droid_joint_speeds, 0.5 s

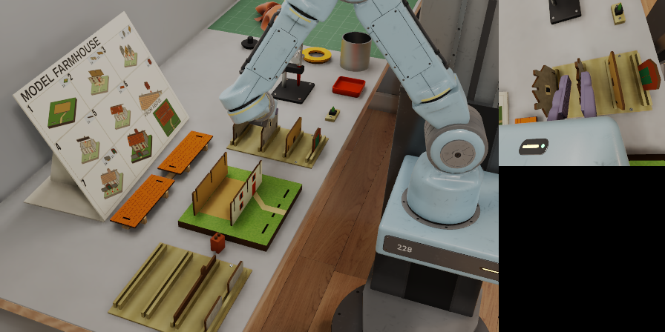R joints 78 30 7 121 -83 85 -53, 36 -405 91, -82 1 -57, 1 100 0, 17. Torso joints 416. Base. Camera 1222 25 838, -75 -31 -58, -38 93 0

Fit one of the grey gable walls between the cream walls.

[0.02, 0.09, -0.02, 0.02, -0.04, -0.10, 0.12, 0.76, 0.000, 0.000, 0.000, 0.000]
